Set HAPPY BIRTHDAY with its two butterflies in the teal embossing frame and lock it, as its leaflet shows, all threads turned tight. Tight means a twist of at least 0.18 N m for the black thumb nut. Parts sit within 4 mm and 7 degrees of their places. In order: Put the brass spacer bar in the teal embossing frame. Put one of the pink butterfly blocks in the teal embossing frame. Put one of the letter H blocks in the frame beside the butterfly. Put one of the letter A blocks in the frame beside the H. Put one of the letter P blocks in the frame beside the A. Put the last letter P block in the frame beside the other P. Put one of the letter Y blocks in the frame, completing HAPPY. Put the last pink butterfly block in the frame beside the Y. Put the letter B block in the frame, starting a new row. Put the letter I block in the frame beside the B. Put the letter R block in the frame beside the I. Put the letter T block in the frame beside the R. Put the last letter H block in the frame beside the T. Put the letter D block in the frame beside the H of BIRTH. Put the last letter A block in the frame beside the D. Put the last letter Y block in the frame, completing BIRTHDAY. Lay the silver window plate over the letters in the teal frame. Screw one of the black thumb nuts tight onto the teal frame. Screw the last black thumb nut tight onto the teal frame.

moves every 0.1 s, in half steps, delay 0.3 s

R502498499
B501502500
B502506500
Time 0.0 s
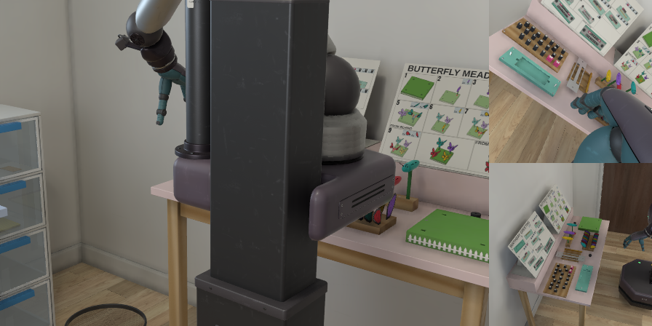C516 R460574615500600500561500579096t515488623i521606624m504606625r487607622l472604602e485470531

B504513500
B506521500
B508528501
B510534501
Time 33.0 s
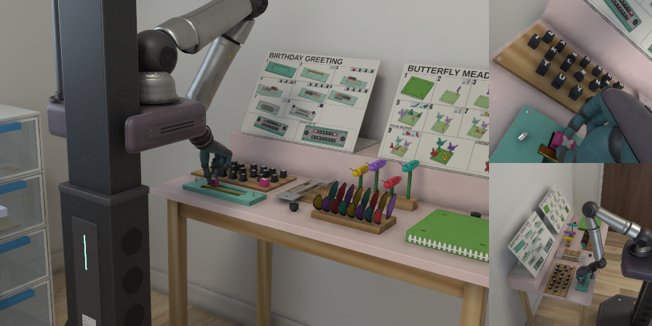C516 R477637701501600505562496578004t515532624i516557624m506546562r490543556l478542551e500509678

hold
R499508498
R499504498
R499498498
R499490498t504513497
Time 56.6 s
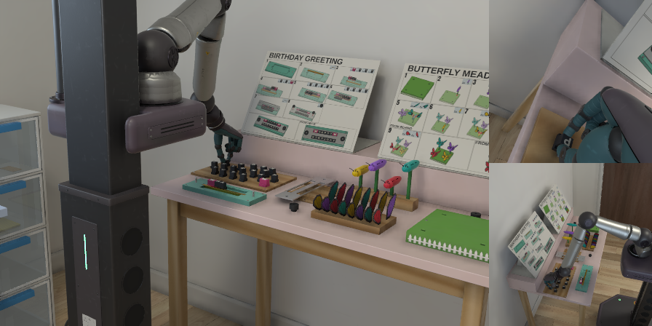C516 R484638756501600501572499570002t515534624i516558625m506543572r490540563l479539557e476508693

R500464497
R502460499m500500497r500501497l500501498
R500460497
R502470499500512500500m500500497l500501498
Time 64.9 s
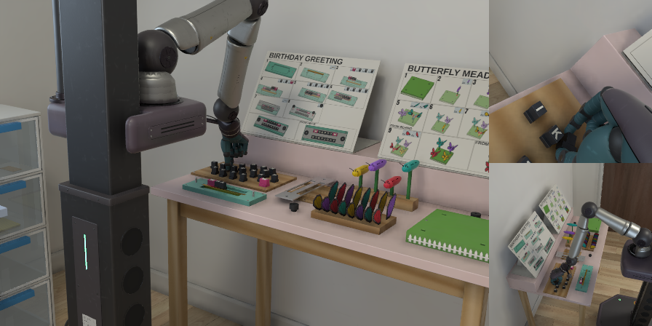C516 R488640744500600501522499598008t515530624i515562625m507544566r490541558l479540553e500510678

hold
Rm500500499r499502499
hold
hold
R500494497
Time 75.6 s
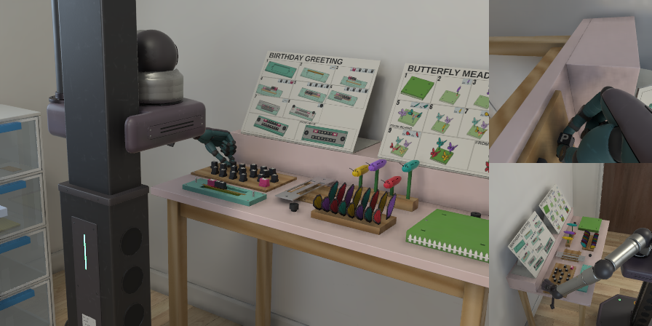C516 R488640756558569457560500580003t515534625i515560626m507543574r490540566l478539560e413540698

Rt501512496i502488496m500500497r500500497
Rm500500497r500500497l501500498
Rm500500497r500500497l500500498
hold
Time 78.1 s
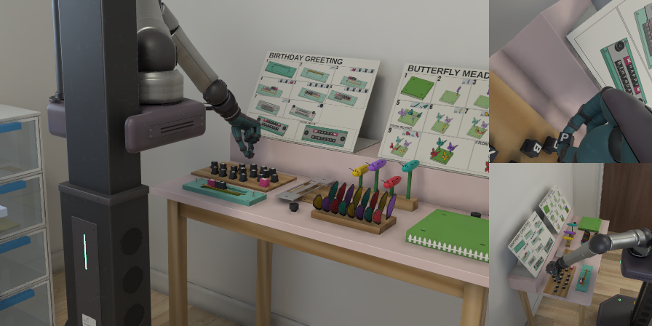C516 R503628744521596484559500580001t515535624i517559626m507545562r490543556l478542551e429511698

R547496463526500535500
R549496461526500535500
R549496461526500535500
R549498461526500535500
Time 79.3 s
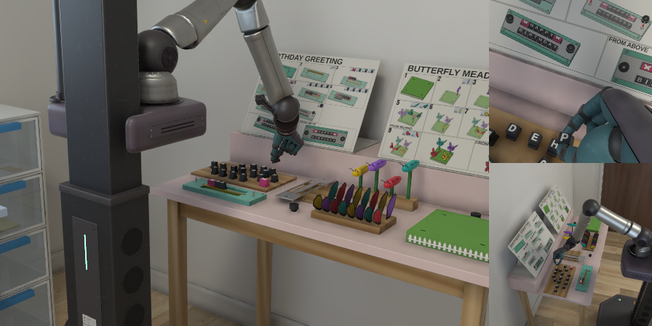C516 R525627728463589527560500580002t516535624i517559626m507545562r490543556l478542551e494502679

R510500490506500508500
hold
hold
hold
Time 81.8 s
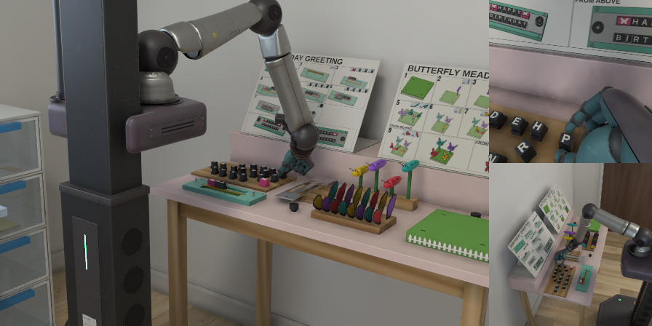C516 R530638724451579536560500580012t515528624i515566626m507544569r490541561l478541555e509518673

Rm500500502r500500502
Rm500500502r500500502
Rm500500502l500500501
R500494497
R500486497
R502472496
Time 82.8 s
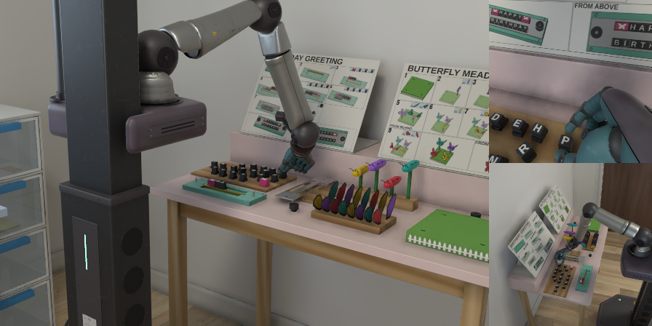C516 R530636724451579536560500580012t515528624i515566626m506544574r490541565l478539560e509516673

R494472502481498474500
R492484506475500466500
R488490507473500463500
R488492507471500462500
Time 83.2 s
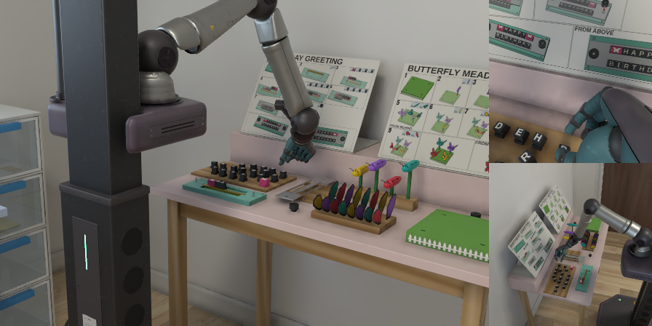C516 R531628723455583533560500580009t515529624i515564626m506544574r490541565l478539560e506508672

R488492507471500462500
R488494507471500462500e407480552
R486494505471500462500e396490558
R489496506475500466500
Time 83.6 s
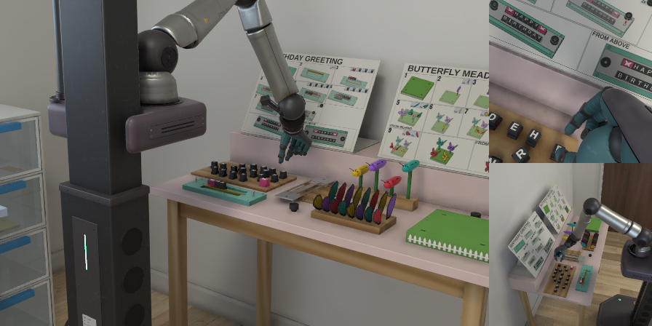C516 R530627724474595520560500580009t515529624i515564626m506544574r490541565l478539560e495501678

R491496504480500473500
R494496502486500481500
R497498500
hold
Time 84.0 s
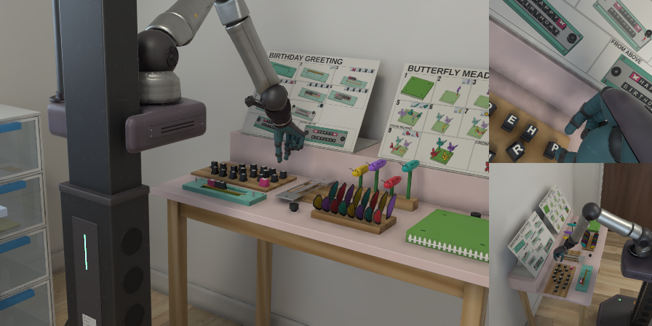C516 R529627725494600504560500580009t515529624i515564626m506544574r490541565l478539560e480498686

hold
hold
R500506497
R502514496503498500500
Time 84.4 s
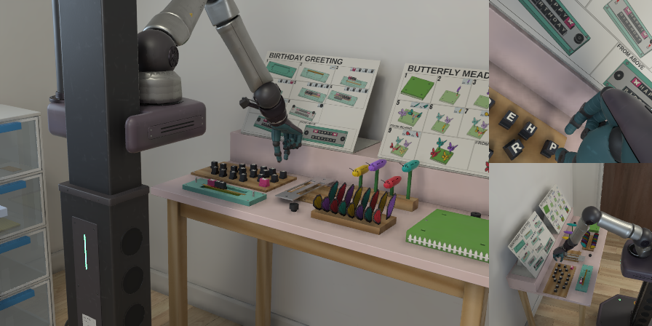C516 R529626725500600499560500580009t515529624i515564626m506544574r490541565l478539560e472499690

R504526495
R505532494
R504536495
R502534496502500499500
R500530497
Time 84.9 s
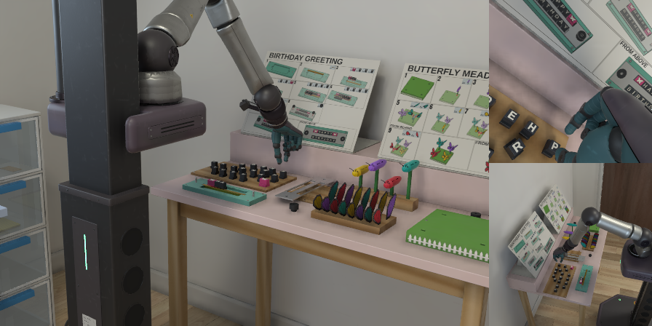C516 R529629725500600500559500581009t515529624i515564626m506544574r490541565l478539560e472501691

R499526498t500505500i501493500
R499518498
R500514497t500505500i501492500
Rt500501499i500496499
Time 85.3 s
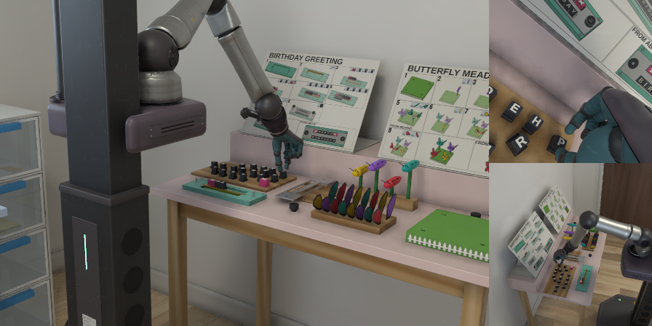C516 R530634724501600501559499581009t515529624i515564626m506544574r490541565l478539560e473506694

R500504497t500505498i501493497m500500499l501500499
Rt501510497i502490496m500500497r500500497l501500497
Rt501513496i502489496
Rm500500497r500500497l501500497
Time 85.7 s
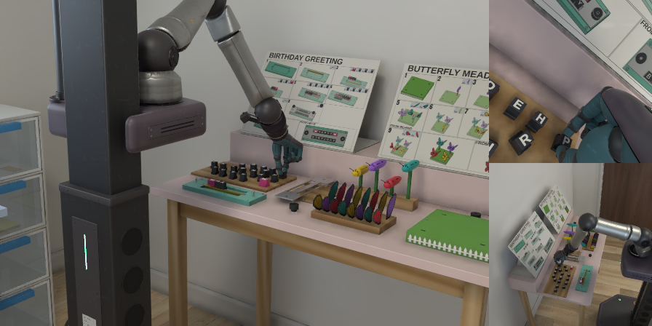C516 R529637724501600501559499581003t515532625i516558627m506544574r490541565l478539560e473509695

Rm500500497r500500497l501501497
R499494498m500500497
R499488498m500500497r500500497l500500498
R499478498m500500497r500501497l500500498
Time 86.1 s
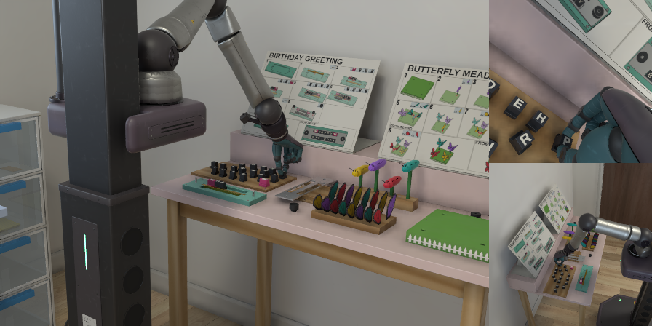C516 R530638724501600501559499581002t515533624i516557625m506544571r490541563l479539557e473509695

R500466497
R493460490t502511497m500500497r500501498l500501498
R480462480502500499500
R453474463503500498500e449480505
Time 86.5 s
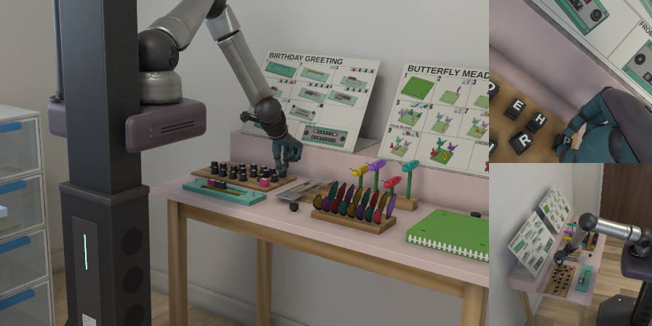C516 R529637724501600501559499581002t515533624i516557626m506544568r490541559l479539554e473508694

R425486443508500497500m500501498r500501499l500501499e424496519
R403498427509502496500e408510527
R393502417508502494500e405516526
R391504414508502494500e405522523
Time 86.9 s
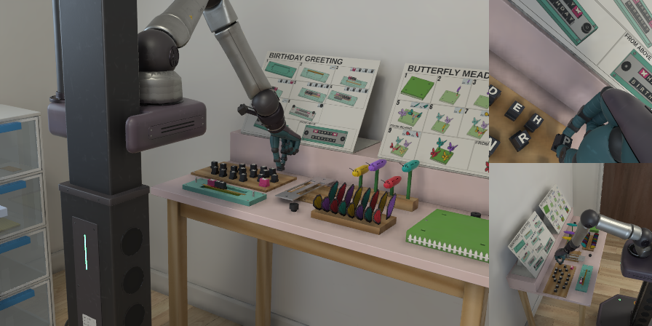C516 R527630722501600502559498581002t515533624i516557626m507544564r490542557l479540552e470502693

R393504413508502494500
R394504414508502494500
R399504418508502494500
R413504430506502495500
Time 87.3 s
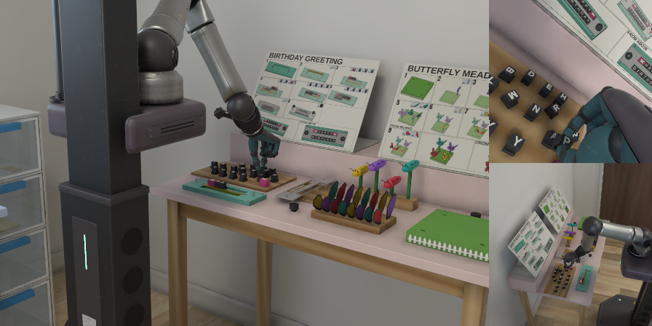C516 R510630710504600506560492580003t515533624i516557626m507545563r490542556l478541551e454504697

R434502445505502496500e446532508
R458502464
hold
R493500490
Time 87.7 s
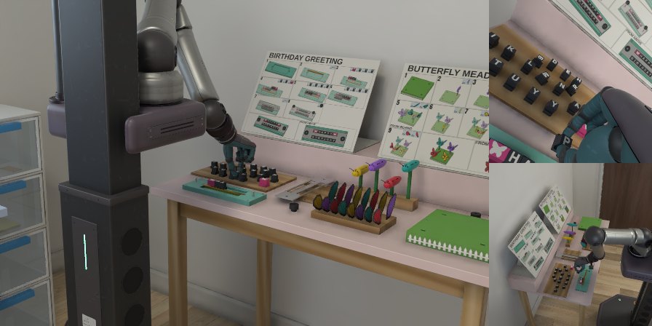C516 R493631697508599511560487579003t515533624i516557626m507545563r490542556l478541551e441509699

hold
hold
hold
R500510497500498500500
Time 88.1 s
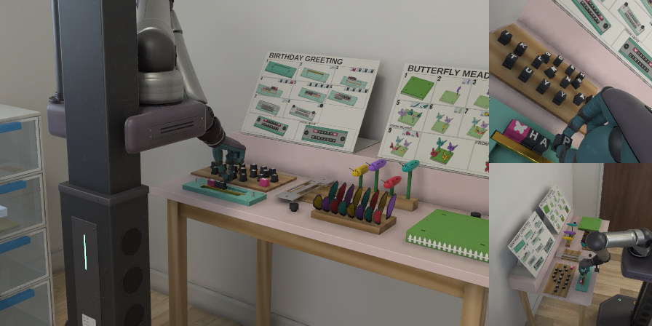C516 R488631693509599512561485578003t515533624i516557626m507545563r490542556l478541551e437512700

R500522497500496500500
R500526497
R502524499
R500516497
R500512497
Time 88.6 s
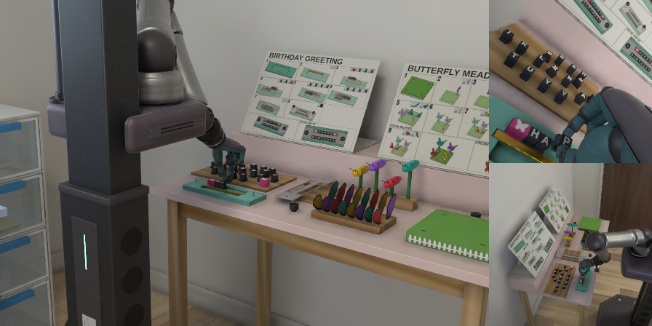C516 R487632693509599512560485579003t515533624i516557626m507545563r490542556l478541551e437514701

R499508496
R499506496500500503500
R498506497495500506500
R498506501489500508500
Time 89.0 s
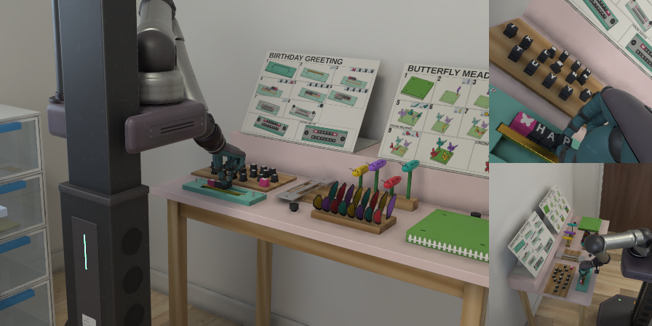C516 R487636693509599512559486579003t515533624i516557626m507545563r490542556l478541551e438518702

R502506506486500511500
R502506506484500512500
R504504505
R501502502
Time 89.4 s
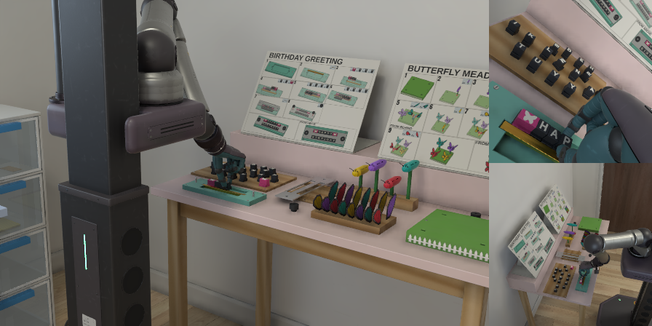C516 R487637692506599509559489580003t515533624i516557626m507545563r490542556l478541551e439517702

hold
hold
Rt501506498i501495498
R499502498500500500500t500499500i500499500
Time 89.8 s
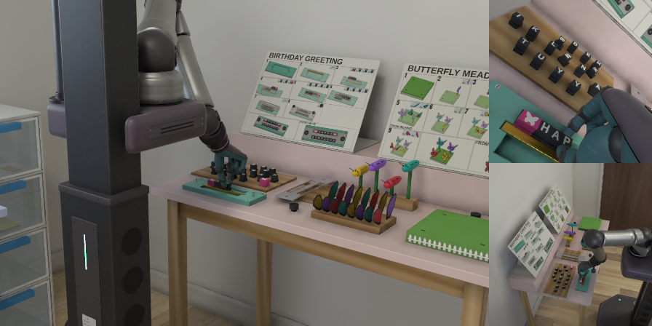C516 R487638693501600502560498580003t515533624i516557626m507545563r490542556l478541551e442513700

R498500497t500498500i500502500
R496498495t500496500i499504500
R496492495
R498484497i499504500m500500501
R500472497t500501500i500503500m500501503r500499504l501498502
R504464499t500501500m500499506l500498505
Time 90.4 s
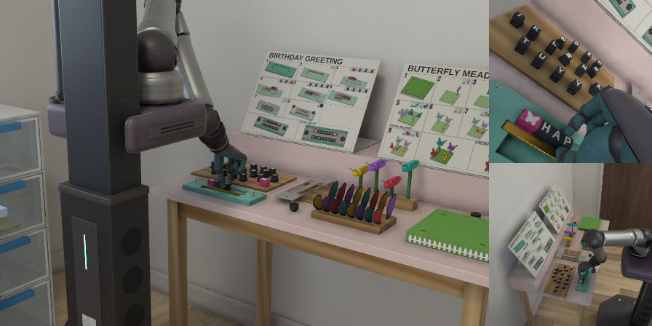C516 R487638693501600502560498580008t515530624i516560626m507545563r490542556l478541551e442513700

R515462506i500501500m500496506r500497504l500499504e502458483
R533466518m500499506r500499505l500500503
R562478536m500500505
R587488550r500501503l500500502
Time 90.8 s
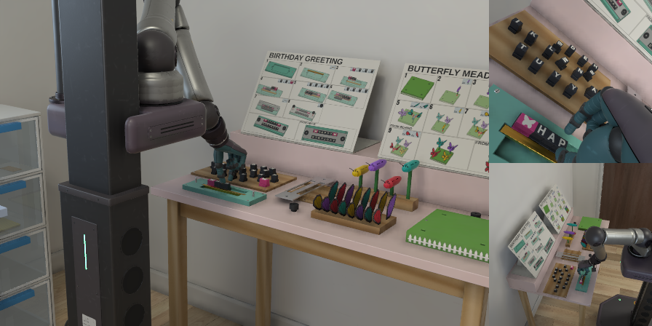C516 R487634693501600502560498580009t515530624i516564626m507545567r490541560l478539554e441508699

R605494561498498501500r500500502
R612496564m499500501l500500502e579490489
R613494565e578494487
R608496562499498498500m500500501l501500502e575500487
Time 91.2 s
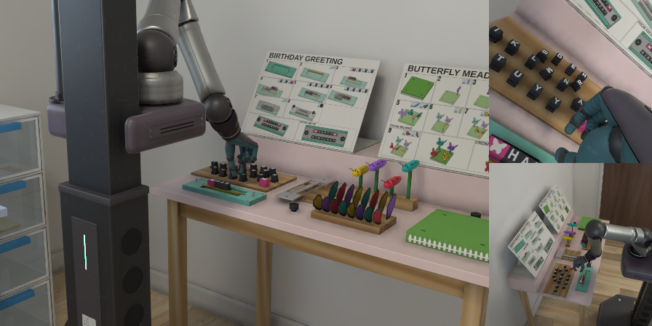C516 R497631700501600502560498580009t515530624i515564626m507543573r490540565l478539557e447503697

R591496552e565500487
R567496537
R538496521
hold
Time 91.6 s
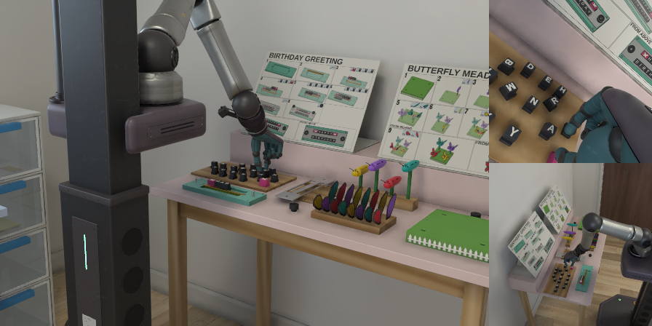C516 R513630709500600501559499581009t515530624i515564626m506543574r491540566l478539559e461501694

R506498501
hold
hold
hold
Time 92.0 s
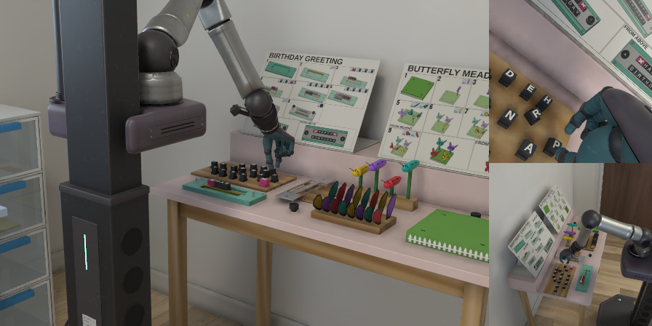C516 R522630715500600501558499581009t515530624i515564626m506543574r491540566l479539560e467501693

R500514497
R500530497500502500500
R499538498
R500534500t500504500i500495500
R499524498
R500518497t500504500i501494500
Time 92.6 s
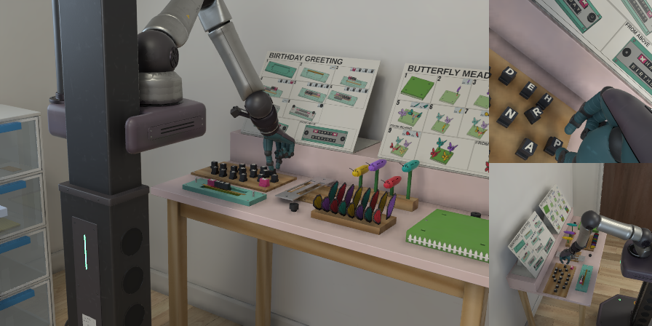C516 R522632714501600501559499581009t515530624i515564626m506543574r491540566l479539560e468503694

Rt500504500i501494500
Rt500502500i500496499
Rt501506498i501493497m500500498r500500499l500500499
Rt501511496i501490495m500500497r500500497l500500497
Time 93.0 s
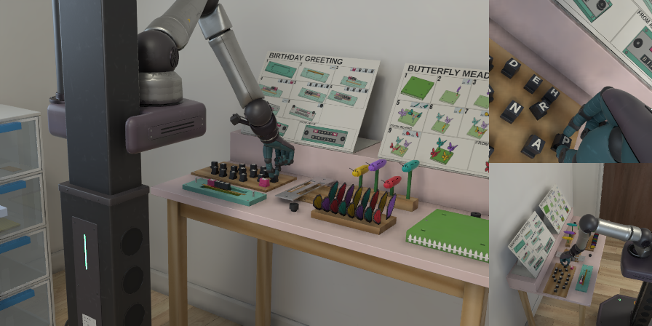C516 R522637714501600501559499581004t515533624i515560626m506543574r491540566l479539560e468508696

Ri502490496m500500497
Rt501512497m500500497r500500497l501500497
R499496498t501511497i502489497m500500497r500500497
R500488497m500500497l501501498
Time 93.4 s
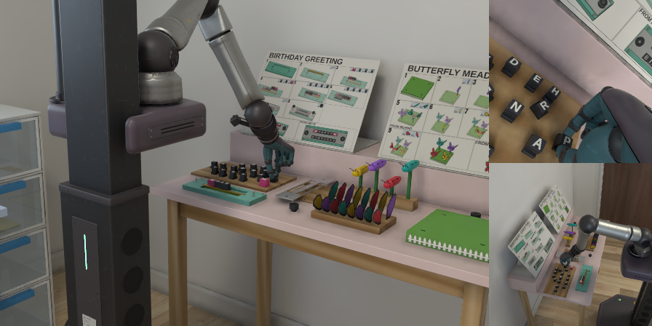C516 R522638715501600501559499581002t515533624i516558625m507544573r491540564l479539558e468509696

R500478497m500500497r499500497l500500498
R500466497
R492460493m500500497r500501497l500500498
R478462481502502499500e472468493
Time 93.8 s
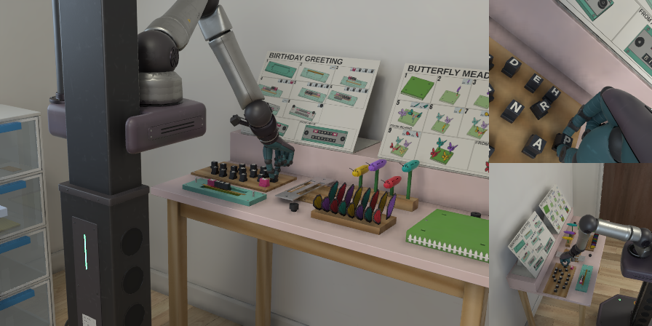C516 R522637715501600501559499581002t515534624i516558626m507544569r491540561l479540555e468508696

R455472463505502496500m500500497l500501498e454484505
R427488442506502495500e433504517
R408498427510502493500t502511497m500501498r499501499l500501499e425520523
R399504418510502493500e421532524
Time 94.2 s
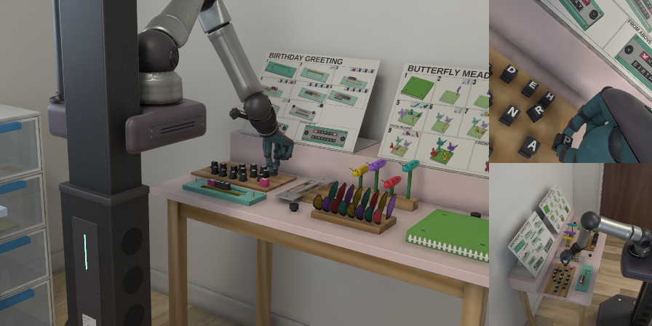C516 R521631714501600501559499580002t515534624i516558626m507544566r491541558l479540553e467503694

R399504418511502492500e425540523
R403506420510502493500r500502499e431544521
R417504432508502494500e440544517
R437504445506500495500
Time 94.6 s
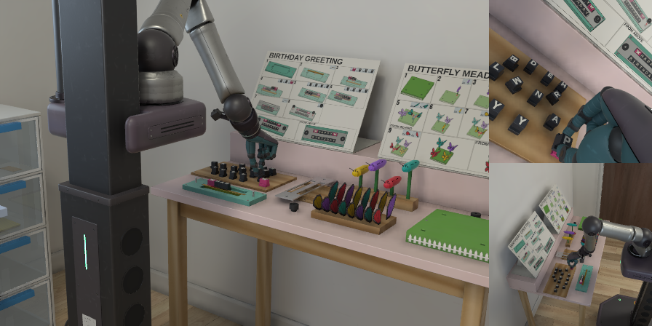C516 R510630705504600505560494580002t515534624i516558626m507545563r490541557l478541551e455504697

R458502464
hold
hold
hold
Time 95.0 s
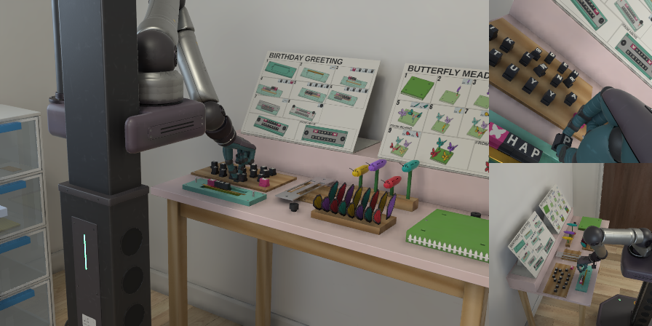C516 R495631693508599510561487578002t516534624i516558626m507545563r490543556l478541551e444511700

hold
R500510497
R501520494500500503500
R501526494
R502524496
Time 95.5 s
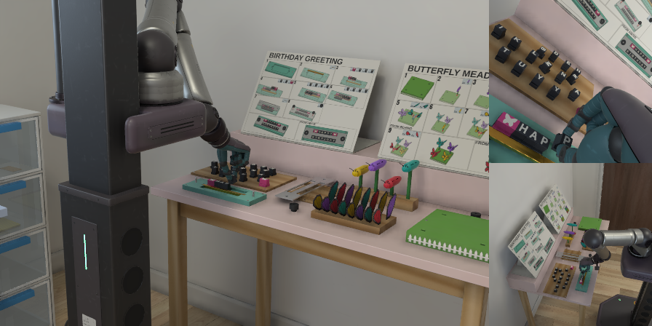C516 R491631690509599511560486578002t516534624i516558626m507545563r490543556l478541551e442513700

R500518497
R498512497
R498506497
R498504497
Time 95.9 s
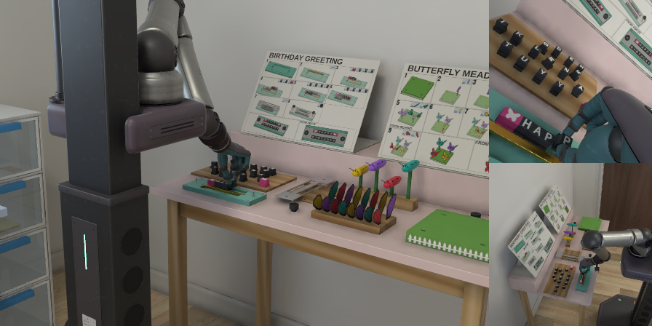C516 R491635690508599511561487578002t516534624i516558626m507545563r490543556l478541551e444516702

R499504498495500504500
R501506502490500507500
R504508505486500511500
R504508505484500512500
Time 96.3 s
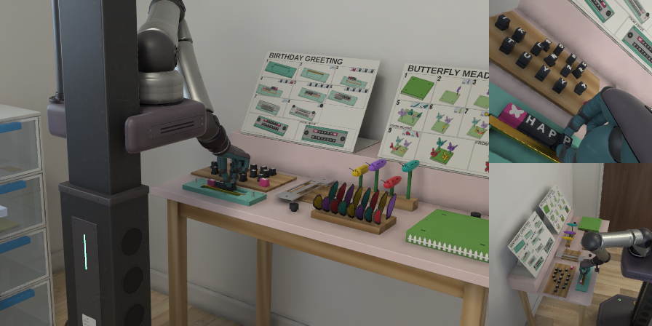C516 R491637690507599511561487578002t516534624i516558626m507545563r490543556l478541551e444518702

R502506503
R501502502494500505500
hold
hold
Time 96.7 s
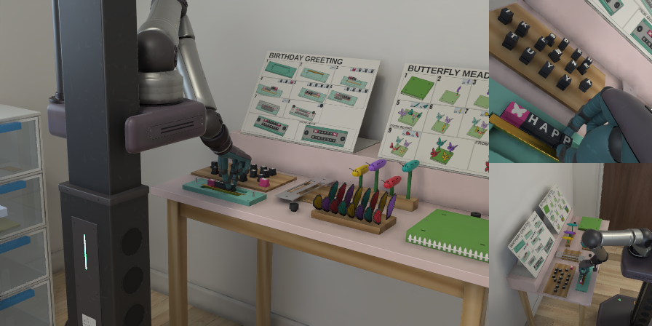C516 R491638690503600505561494579002t516534624i516558626m507545563r490543556l478541551e446515701

hold
Rt502508497i501492497
R498502497t500503499i500497499
R498500497t500499500i500501500
